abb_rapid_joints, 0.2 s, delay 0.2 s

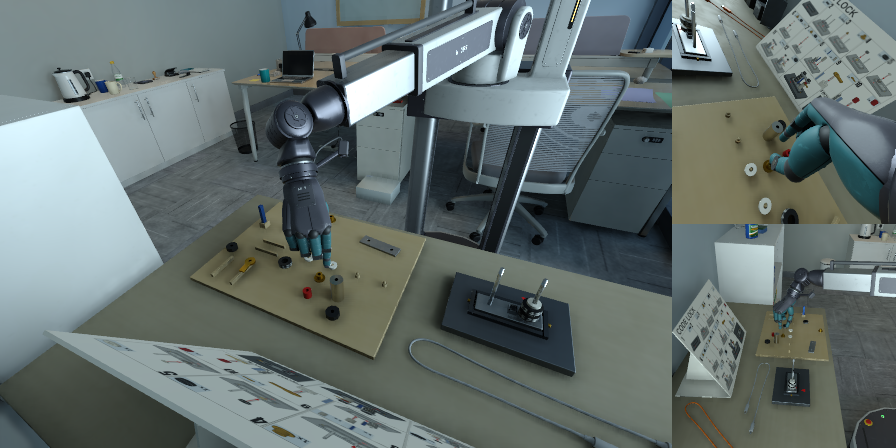R joints 21 82 172 36 -68 -65, 723 -138 79, -5 8 -100, 81 59 0, 8, tips 15 28 122, 15 66 123, 6 36 87, -9 31 78, -18 32 70. Torso joints 690. Base. Camera 1068 87 443, -70 -40 -59, -46 89 -6
MoveAbsJ [21.0,81.7,171.9,36.2,-67.6,-65.2], vmax, fine, tool0;
g_MoveTo 7.8;
Set_thumb [15.1,28.4,121.9];
Set_index [15.2,66.2,122.7];
Set_middle [6.4,36.2,86.6];
Set_ring [-8.7,31.5,78.3];
Set_little [-18.4,32.3,70.4];
Set_torso [689.7];
Set_base [0.0,0.0,0.0];

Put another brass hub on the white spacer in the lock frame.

MoveAbsJ [22.0,79.5,182.2,36.5,-66.1,-67.3], vmax, fine, tool0;
g_MoveTo 8.2;
Set_thumb [15.3,28.2,121.9];
Set_index [14.8,66.4,123.1];
Set_middle [6.6,36.7,87.1];
Set_ring [-8.8,30.6,77.0];
Set_little [-17.3,32.2,70.4];
